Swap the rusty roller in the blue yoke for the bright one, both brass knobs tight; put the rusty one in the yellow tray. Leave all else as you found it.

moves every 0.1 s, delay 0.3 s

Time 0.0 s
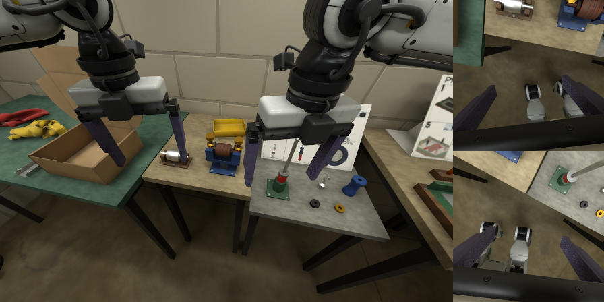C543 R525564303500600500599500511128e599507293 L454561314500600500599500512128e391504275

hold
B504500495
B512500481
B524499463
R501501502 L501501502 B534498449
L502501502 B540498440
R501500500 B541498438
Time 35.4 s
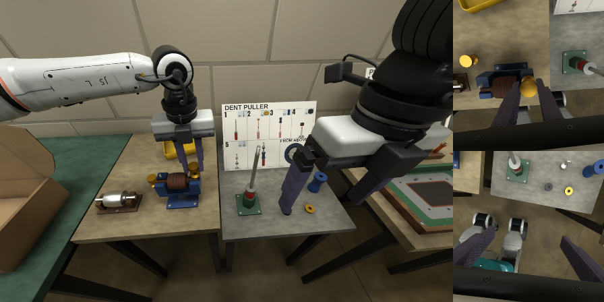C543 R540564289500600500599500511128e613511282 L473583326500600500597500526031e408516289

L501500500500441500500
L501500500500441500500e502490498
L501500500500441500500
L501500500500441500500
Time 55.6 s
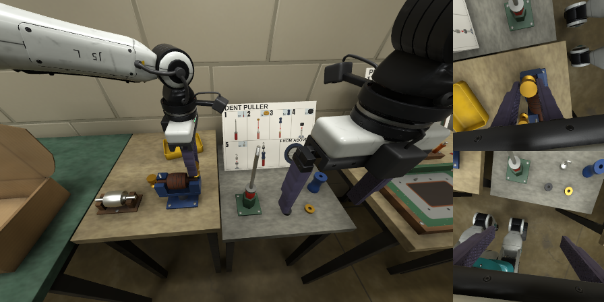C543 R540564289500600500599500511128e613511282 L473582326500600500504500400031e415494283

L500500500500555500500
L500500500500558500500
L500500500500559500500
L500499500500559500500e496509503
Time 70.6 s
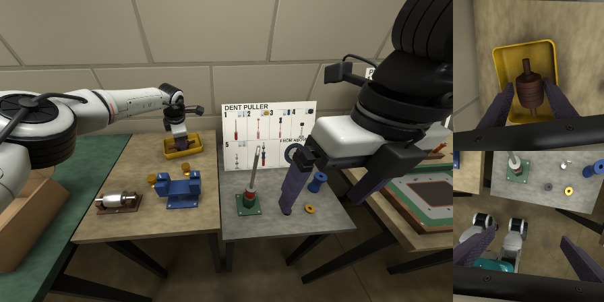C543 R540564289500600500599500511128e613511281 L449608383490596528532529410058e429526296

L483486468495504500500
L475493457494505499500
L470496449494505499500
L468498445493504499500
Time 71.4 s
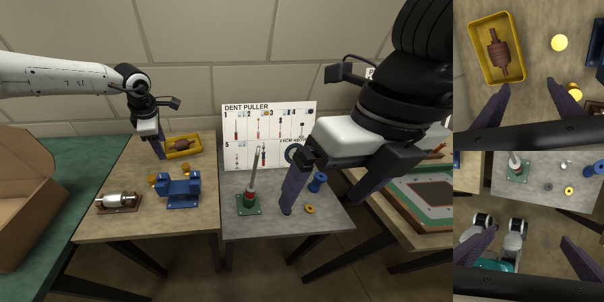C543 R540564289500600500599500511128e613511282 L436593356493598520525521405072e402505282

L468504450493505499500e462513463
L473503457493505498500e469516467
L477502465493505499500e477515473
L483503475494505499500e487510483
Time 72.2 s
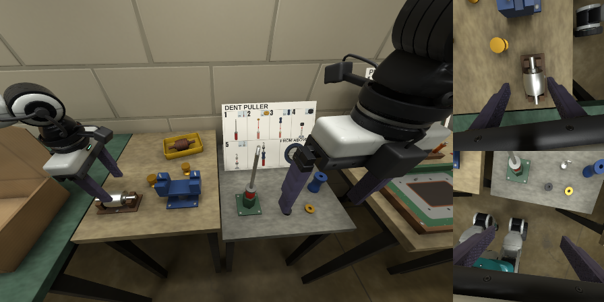C543 R540564289500600500599500511128e613511282 L412595317499600504510504401072e371512254

hold
L500510500
L500521501
L500526501
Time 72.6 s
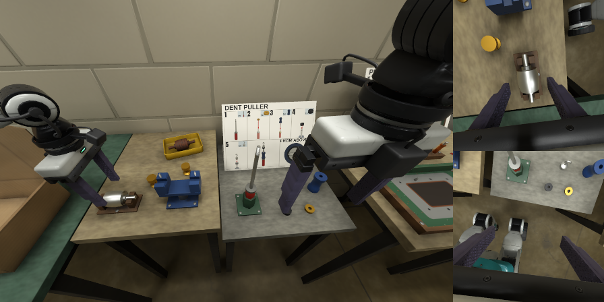C543 R540564289500600500599500511128e613511282 L411595315500600500507500400072e370512254

L500524500
L500518500
L500513500
hold
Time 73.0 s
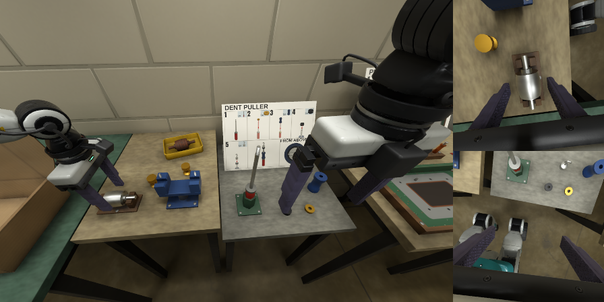C543 R540564289500600500599500511128e613511281 L411604316500600500508500400072e371515255

L500502500500500500464
hold
hold
hold
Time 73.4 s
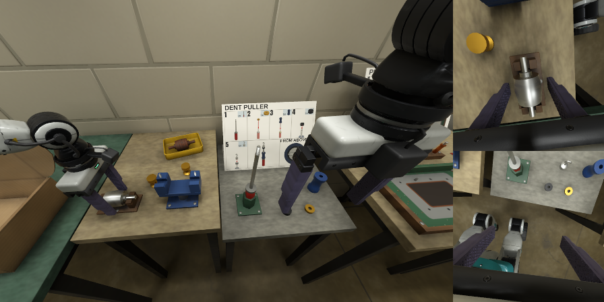C543 R540564289500600500599500511128e613511282 L411608315500600500508500400072e371517256

hold
hold
hold
hold
L500490500
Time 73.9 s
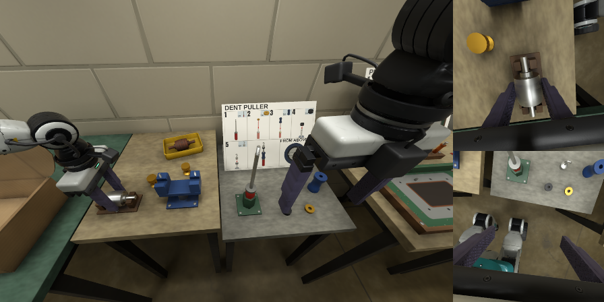C543 R540564289500600500599500511128e613511282 L411608316500600500508500400049e371517256

L500479500
L502463502
L507451501
L520448503
L535453505
L548463506
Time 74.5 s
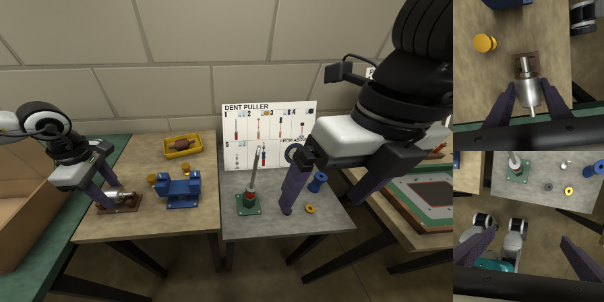C543 R540564289500600500599500511128e613511281 L411601315500600500508500400049e371515255

L555472507
L558481507
L559487507e537484530
L555494507e537488528
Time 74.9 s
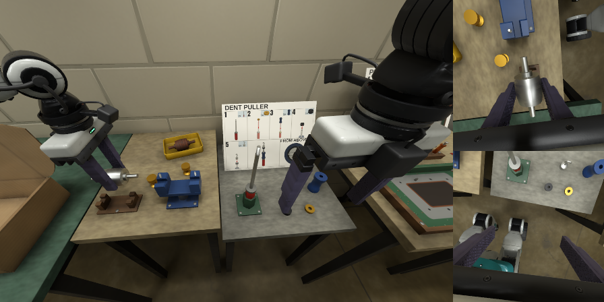C543 R540564289500600500599500511128e613511281 L425582317500600500508500400049e377506260

L549500506e534493524
L536509504e525500518
L521515503e516505513
L508516502e506506507
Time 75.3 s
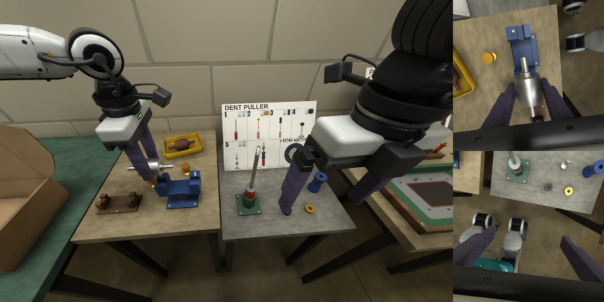C543 R540564289500600500599500511128e613511281 L450577320499600500508500400049e392500273

L501513500e502505504
L500506499e499503501
hold
hold
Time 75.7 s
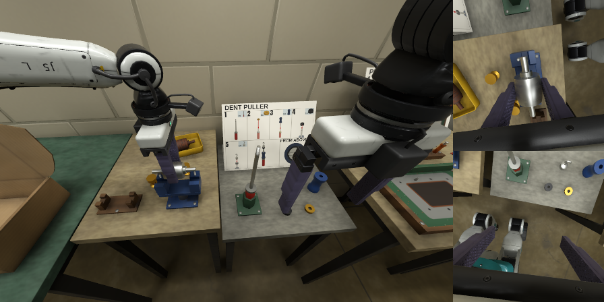C543 R540564289500600500599500511128e613511281 L461583322500600500508500400049e400501279

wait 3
L500497500
hold
hold
L500505500
L500512500
L501513499
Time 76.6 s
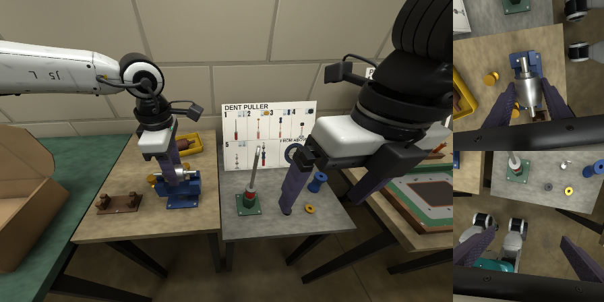C543 R540564289500600500599500511128e613511281 L461585322500600500508500400049e400502280

L501509499
L500507500
L500506500
L500505500
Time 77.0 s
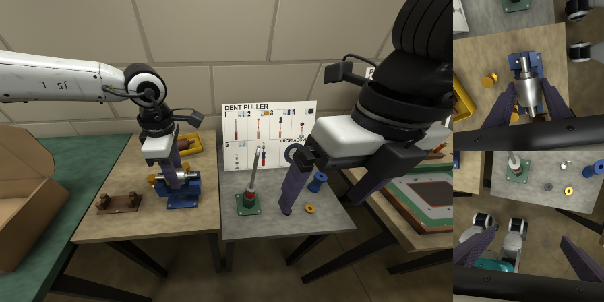C543 R540564289500600500599500511128e613511281 L461589322500600500508500400049e400504281

L500505500
hold
hold
hold
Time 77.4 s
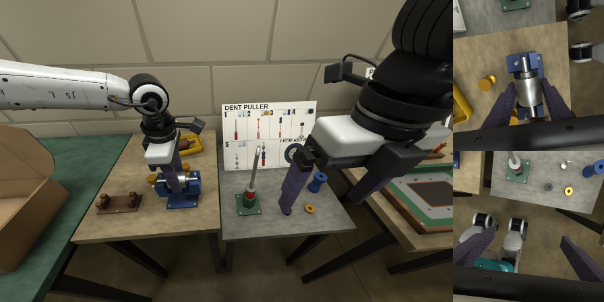C543 R540564289500600500599500511128e613511281 L461593322500600500508500400049e400506282

L500498500
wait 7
L500500500500500500517
hold
hold
hold
hold
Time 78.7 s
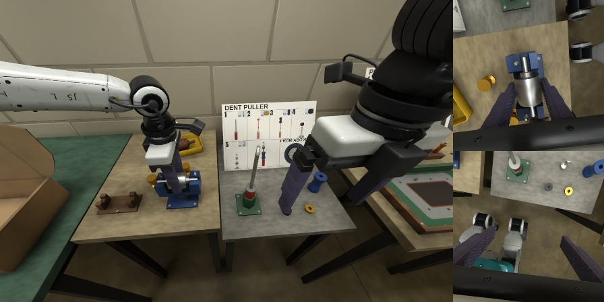C543 R540564289500600500599500511128e613511282 L461594322500600500508500400049e400506282

hold
L500497499
L500487499
L500476500
L500469503
